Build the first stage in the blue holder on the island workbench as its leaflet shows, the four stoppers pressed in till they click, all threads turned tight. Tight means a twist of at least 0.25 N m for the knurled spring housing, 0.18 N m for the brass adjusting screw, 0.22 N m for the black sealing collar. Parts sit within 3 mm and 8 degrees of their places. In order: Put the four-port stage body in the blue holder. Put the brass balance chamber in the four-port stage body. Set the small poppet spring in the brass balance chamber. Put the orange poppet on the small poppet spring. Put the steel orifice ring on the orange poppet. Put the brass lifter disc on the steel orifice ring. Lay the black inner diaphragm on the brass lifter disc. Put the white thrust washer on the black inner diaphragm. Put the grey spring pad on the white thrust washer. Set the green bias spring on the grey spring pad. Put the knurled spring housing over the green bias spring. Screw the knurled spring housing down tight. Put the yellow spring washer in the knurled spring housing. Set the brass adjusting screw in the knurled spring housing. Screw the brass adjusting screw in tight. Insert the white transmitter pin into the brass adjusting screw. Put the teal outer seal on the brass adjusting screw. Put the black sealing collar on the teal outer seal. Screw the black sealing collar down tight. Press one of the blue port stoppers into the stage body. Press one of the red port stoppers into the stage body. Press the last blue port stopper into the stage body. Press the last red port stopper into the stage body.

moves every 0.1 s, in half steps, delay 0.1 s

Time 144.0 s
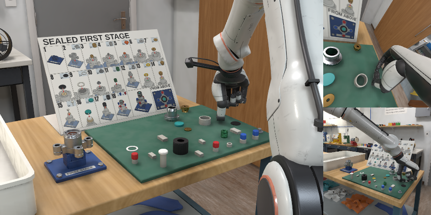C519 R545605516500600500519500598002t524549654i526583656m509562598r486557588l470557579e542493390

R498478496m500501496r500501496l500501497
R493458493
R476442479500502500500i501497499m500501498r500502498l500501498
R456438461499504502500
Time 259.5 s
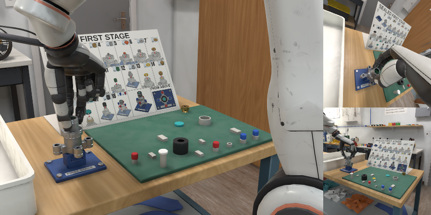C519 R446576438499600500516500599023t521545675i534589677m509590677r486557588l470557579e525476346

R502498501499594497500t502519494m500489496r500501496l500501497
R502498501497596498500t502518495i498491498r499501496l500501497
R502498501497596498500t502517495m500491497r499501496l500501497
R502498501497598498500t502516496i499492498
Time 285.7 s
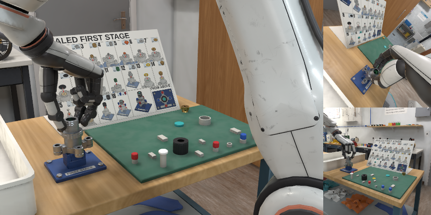C519 R447576439500600500561500579031t521540677i533592678m509593678r486557594l469555585e513481354

Ri500496500m500495500
Ri500496500m500495500
Ri500495500m500495500
Rt500502500i500499500m500499500
Rt501514497i499495498m500495497r500501498l501500498
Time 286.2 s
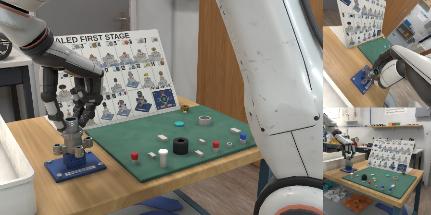C519 R447576439500600500561500579026t521538677i534587678m509586679r486557594l469555585e513481354

Rt502526493i498490496m500490495r500500496l501501496
Rt503531490i498486495m499486493r500500496
Rr500500496l501501496
Rt503530490i498485495m499485493r500500496l501501497
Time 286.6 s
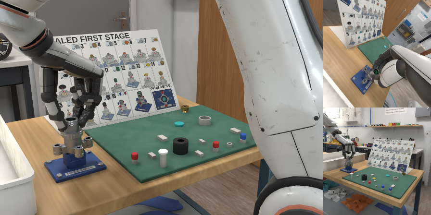C519 R447576439500600500561500579022t521542676i534586678m508585677r486557590l470556581e513481354

Rm500485494r500500496l501501497
Rr500501496l500501497
Ri497485495r500501496l500501497
hold
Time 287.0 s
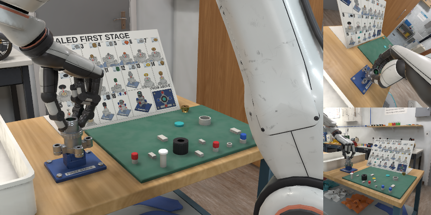C519 R447576439500600500561500579022t522542676i534586678m509585678r486558584l470558576e513481354

R503498499500502500500r499501496l500501497
R503498499502518501500
R501496498502536501500
R501496498500544500500r500502499l500501499
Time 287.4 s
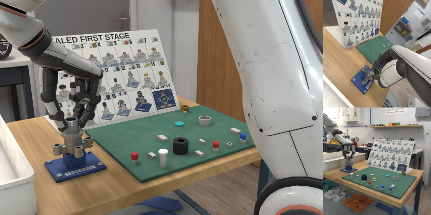C519 R447576439500600501568500573022t521542676i534586678m509585678r486558581l469559573e511482355

R503498499497544501500
R503498499497544501500
R503496499500546500500t509530490r499502499
R503496499500546500500
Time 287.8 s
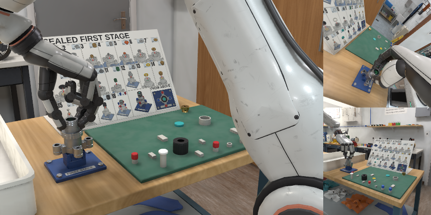C519 R446576439500600500588500547021t515543676i534584677m509586678r486560580l469560573e504486360

R503498499497546501500t513530490m499483492
R503496499497534501500t515530490
R503496499499522502500
R503496499499518502500t517530490
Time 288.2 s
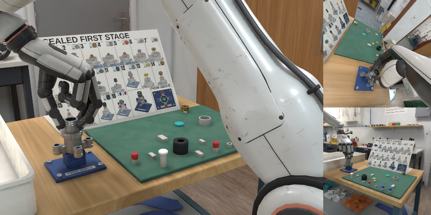C519 R446576439500600501598500521021t513543675i534584677m509586678r485561579l469560573e498492366

R503498499499516502500
R503498499500516500500t518530490
R503496499500516500500
R503498499500496500500t520530490
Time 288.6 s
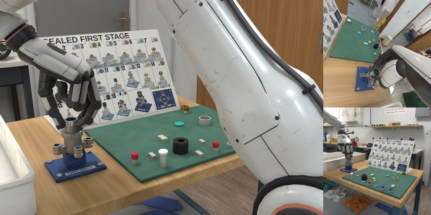C519 R447576439500600501600500510020t513543675i534584677m509585678r485561579l469560573e496494368

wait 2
Rt519531490i496484494
hold
R503498499500500500500
hold
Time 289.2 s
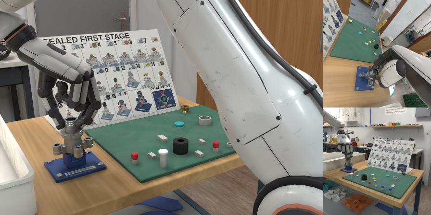C519 R447576438500600501599500514020t516543676i535585678m509584677r485561579l469560573e497494368

Rt519531489
hold
R503498499500500500500
hold
hold
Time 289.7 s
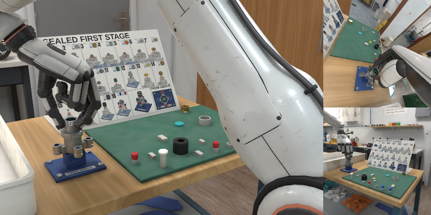C519 R447576438500600501599500515021t519543676i535586678m509584677r485561579l469560573e497493367

hold
Rt515527492i496485495m499488495
Rt507511497i498493498m499495498
Rt500499500i501500500m500501500
Rt500499500i500501500r501500500l499500500
Rt501499500i500502500m501502500
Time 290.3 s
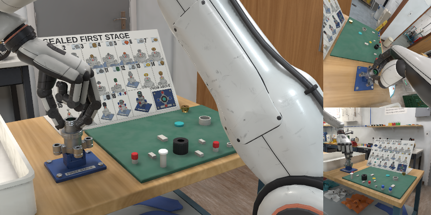C519 R447576438500600501599499515024t518541676i535587678m509584678r485561579l469560573e497493367

Rt501499500i499502500m500502500
Rt501496500i500505500m500505500r499500501l501500501
Rt502496500i499504500m500509500r499496504l502498504
Rt502498500r500497509l502497508
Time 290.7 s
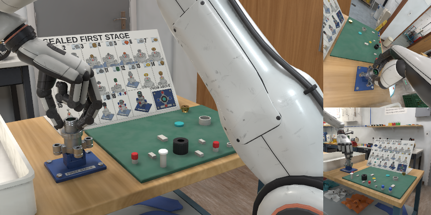C519 R447576438500600501599499514031t519538676i535592678m509589678r486561580l468560573e497493367

Rt502502500m500504500r500498506l501498505
Rl501497505
Rm500499500r500500503l501498504
hold
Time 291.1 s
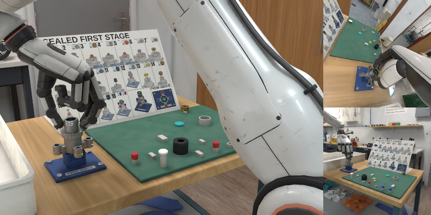C519 R447576438500600501599500514034t521539676i534593678m509594678r486558587l469556581e497493367

Rr500500503l501500503
Rr500500503
Rr500500503
R503496499
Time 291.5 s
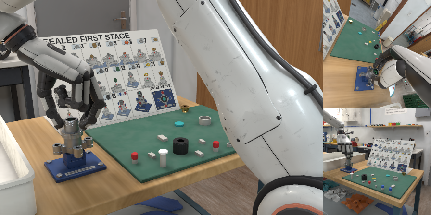C519 R447576438500600501599500514033t521539676i534593678m509594678r486558592l470555584e497493367

R503482502501502503500r500499502
R502468504
R503460502500502500500
R503464499
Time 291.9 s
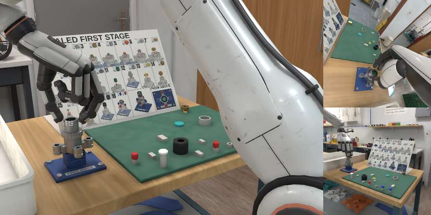C519 R447572439499600501599501513033t521539676i534593678m509594678r486557594l470555584e497493367

R503478499
hold
hold
hold
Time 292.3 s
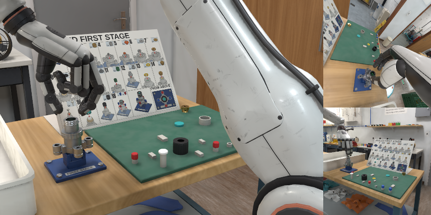C519 R447568439500600501599500513033t521539676i534593678m509594678r486557594l470555584e497493367

hold
Rt500499501i500503501m500499500
Rt500487503i498517503m499490494
Rt500468503i494535503m498470466
Rt500457500i490545498m499469443
Rt501463497i491535495m501483443
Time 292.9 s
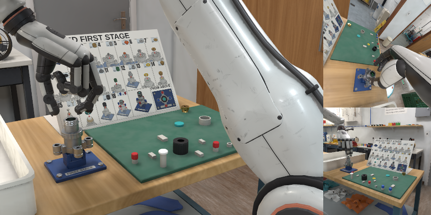C519 R447568439500600501599500513049t521525679i532612682m508578666r486557594l470555584e497493367

Rt501476495i494519495m502498465
Rm501501486
Ri499502499m500501495
hold
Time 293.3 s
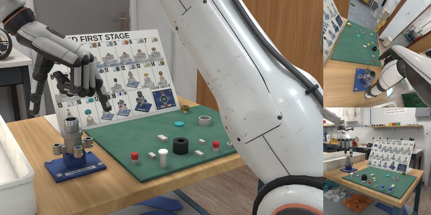C519 R447568439500600501599500513097t522486676i522647677m509561607r486557594l470555584e497493367

hold
hold
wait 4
R514490504500498500500t499512502i499488502
R530486513500494500500t499518502i499482502
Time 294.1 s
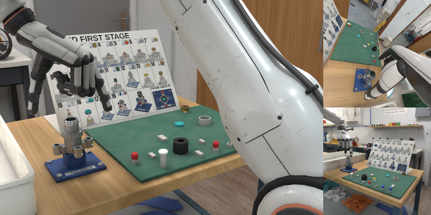C519 R447568439500600501599500513099t522485675i522648676m509562605r486557594l470555584e497493367

R556498524499490502500t500517501i500484501
R579516534500486500500t500512500i500488500
R591526540500482500500t500511500i500489500
R594528539500480500500t500514500i500488500
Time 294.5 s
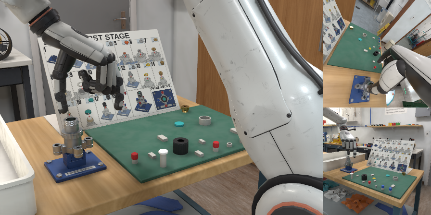C519 R462570446500600500597500524065t521507677i521624678m509562605r486557594l470555584e507486365

R594530539502482501500t500513500i500488499
R591530540503482499500t500510497i500488491
R593530541501482498500t500508492i501488483
R594530539501482498500t501509485i502489481
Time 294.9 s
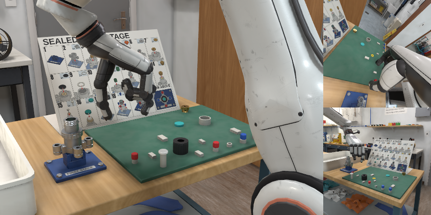C519 R482577455499600499593501538040t521523673i522606668m509562605r486557594l470555584e518482362

R592530538503482499500t501507485i502490488
R594530539503480499500t501503491i502490495
R592534538503480499500t501506492i501491499
R586540536504482498500t502511495i501495500
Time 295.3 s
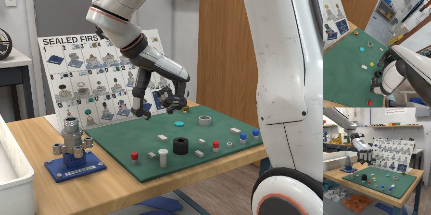C519 R499584463498600499587502549027t523530659i524595657m509562605r486557594l470555584e524480361

R575554531504484498500
R560564526504486498500t501507499i500499500
R536562515503492499500t499499499i500495498m500500499r500501499l500500499
R514546504t500498500i500499500m500500501r500501500l500501500
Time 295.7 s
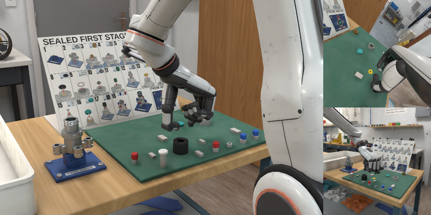C519 R514596469499600499581502559015t524541655i525592657m509562605r486557594l470555584e528480363

R504526501t500499500i500498500m500500501
R501506498502500497500t501507498i501494498m500500498r500500497l500501498
R501498498t500503500i500501500m500501500r500499500l500499500
Rm500500501l500499501
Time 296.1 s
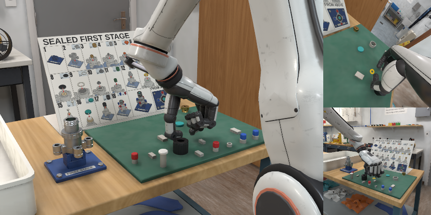C519 R515601469500600500580500560010t524543653i525587655m509562604r486557592l470556583e527481366

Ri499504501
hold
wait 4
R498498499
hold
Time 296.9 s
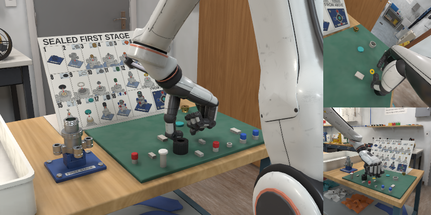C519 R515601469500600500580500559013t524542655i525591656m509562606r486557594l469555585e527481366

hold
hold
R492508504
R486516510
R488520507
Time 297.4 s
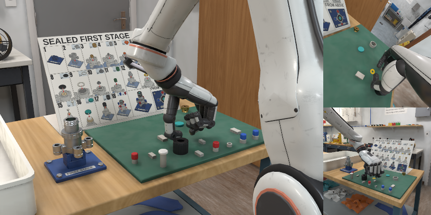C519 R514602470500600500580500559013t524542654i525591656m509562606r486557594l469555585e527481366

R497516501
hold
hold
R501500498
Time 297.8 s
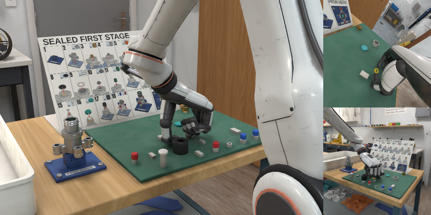C519 R512605471500600500580500559013t524542654i525591656m509562606r486557594l469555585e525482369

Ri500500501
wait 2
Rt500504500i500498500
Rt500505500i500495500
hold
Rt500503500i500495500
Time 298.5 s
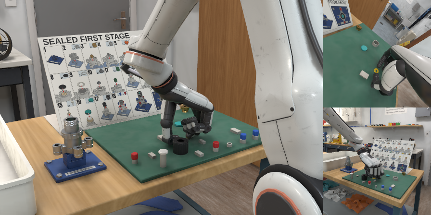C519 R512605471500600500580500559009t524545654i525589656m509562606r486557594l469555585e525482369

Ri500495500
Rt500502500
Rt500503500i500495500
Rt500503500i500495500
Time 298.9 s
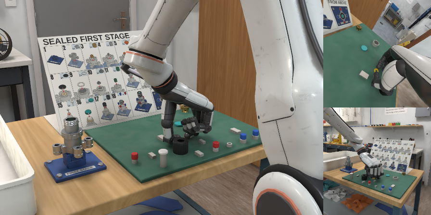C519 R512605471500600500580500559004t524548655i525585656m509561606r486557594l469555585e525482369

Rt500499500i500499500
Rt500501499i500498499m500500499r500501499l501501499
Rt501503498i501497498m500499495r500500496l501501496
Rr500500496
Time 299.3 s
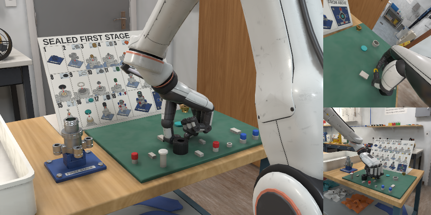C519 R512605471500600500580500559003t524548655i525583656m509561605r486557593l470556584e525482369

Ri501496498m500500495r500500496l501501496
Ri500496499m500500495r500500496l501501497
Rr500500496l500501497
R501496498t500504498m500500496r499501496l500500497
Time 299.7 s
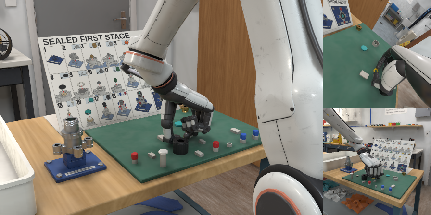C519 R512605471500600500580500559003t525548655i526583656m509561599r486557588l470557579e525482369

R498482496m500500496r499501496l500501497
R490466493500498500500t500503499m500501497l500501497
R471452483500490500500t500502499i501497498m500502499r500502499l500501499
R449446473500484500500m500501501l501500501
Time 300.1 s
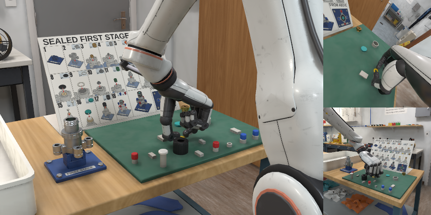C519 R511602470500600500580500560003t525548655i525583657m509561594r486558584l469558575e526482367

R431450463500482500500m500500502r500501502l501499502
R424456459500482500500i500498499m500500502
R419460455499480502500
R419462455499480502500t500503499i500497499
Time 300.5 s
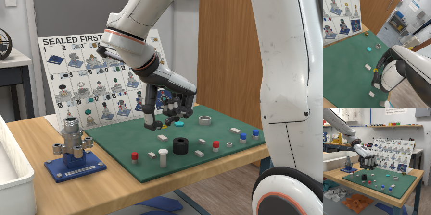C519 R498591463500600501572499569003t525548655i526583656m509562595r486559585l470557577e526478358

R418462457499480502500t500504499r500500499
R420462458497480501500m500500498r500501498l500500499
R418464457497480501500i501496498r500501497l500501498
R416462456499480502500m500501497l500501498
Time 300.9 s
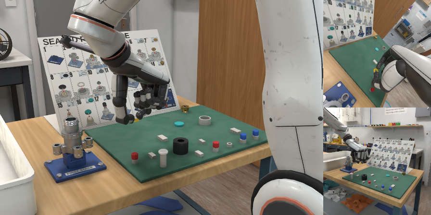C519 R480583454501600501561499579003t524548655i525583657m509562595r486559584l470557577e526477352

R420462458498480503500t500504498
R421464459498480503500r499501499
R423468458499480502500
R426472460499482502500
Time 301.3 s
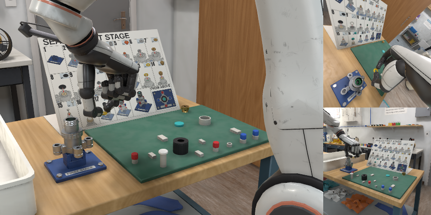C519 R460574444500600501547499588004t524548655i526583657m509563592r486560582l469558575e524477348

R447488471497488501500
R465502484499492502500
R484506492498496503500
hold
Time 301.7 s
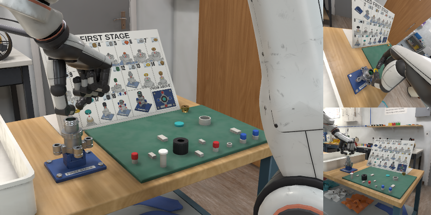C519 R449573438501600501539499592004t524548655i526583657m509563592r485560582l469558575e522477348

Rt500503499i500497499
Rm500499502r500499502l501499501
Rm500499503l501499502
Rm500499503r500499503
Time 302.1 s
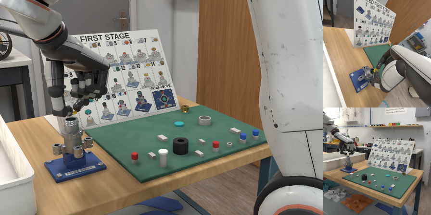C519 R449573438500600500539500592004t524548655i525583657m509563592r485560582l469558575e522477348

Rm500500502l501500502
hold
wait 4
R504498501
hold
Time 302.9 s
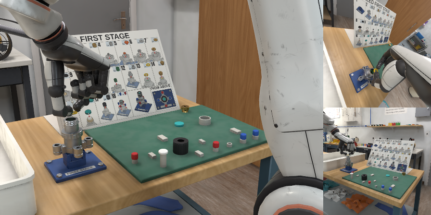C519 R449573438500600500539500592003t524548655i525583657m509562596r486559585l470557578e522477348

hold
hold
R496506502
R491512503
R493512503
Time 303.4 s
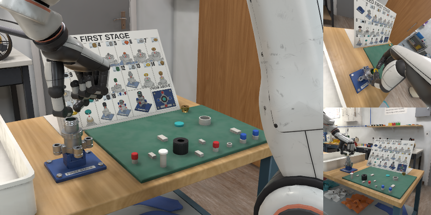C519 R448574439500600500539500592003t524548655i525583657m509562596r486559585l470557578e522477349

R500508500
R503508499
R503508499
hold
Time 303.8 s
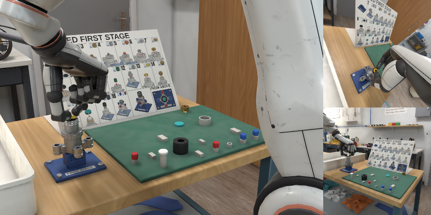C519 R448576439500600500539500592003t524548655i525583657m509562596r486559585l470557578e520478350

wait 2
Rt500502499i500498499m500500501
Rt500501500i500499500m500500501
Rt500499500i500501500m500500499
Rt500498500i500502500m500500499
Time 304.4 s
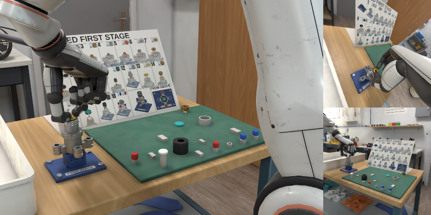C519 R448576439500600500539500592003t524548655i525583657m509562596r486559585l470557578e520478350

Rt500497500i500503500
Rt500497500i499504500
Rt500494500i499508500m500500503r500499502l500499502
Ri499508500m500500506r500498504l500498503
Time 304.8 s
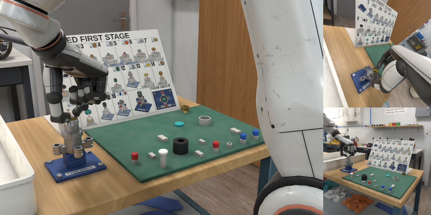C519 R448577439500600500539500592008t524545655i525587656m509562595r486559586l470557578e520478350

Rt500497500m500500508r500499506l501498504
Ri500501500r500499504l501499503
R503494499i500499500m500500504r500500503l501500503
R503482499r500500503
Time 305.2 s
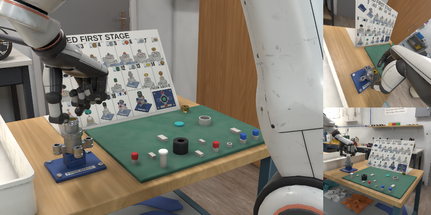C519 R448577439500600500539500592015t524541655i524593656m509562603r486557591l470555582e520478350

R504472498i500499500r500500502l500500502
R512470493
R517476492
hold
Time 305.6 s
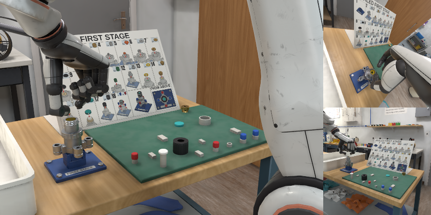C519 R449571438499600500539500592015t524541655i524592656m509562605r486557594l469555585e523477348

hold
hold
R503498499
Ri500500501
Rt501494507i499508510m499500510
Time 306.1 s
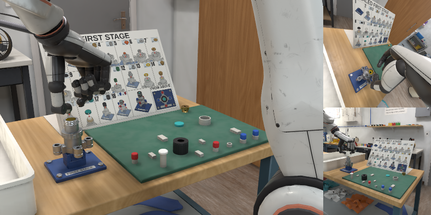C519 R450570438500600500539500592015t524541655i524592656m509562605r486557594l469555585e523477348

Rt500477519i500526520m498510537
Rt500462521i504544519m496543563
Rt498458513i506543509m499571558
Rt498467502i506522501m502569532
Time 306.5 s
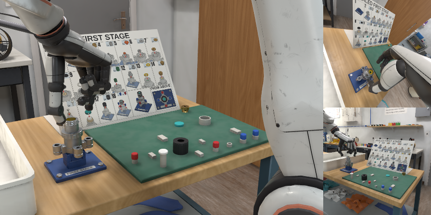C519 R450571438500600500539500592077t524510677i526631679m507586660r486557594l469555585e523477348

Rt498482498i506508499m503545508
Rt499492498i504504499m502521500
hold
hold
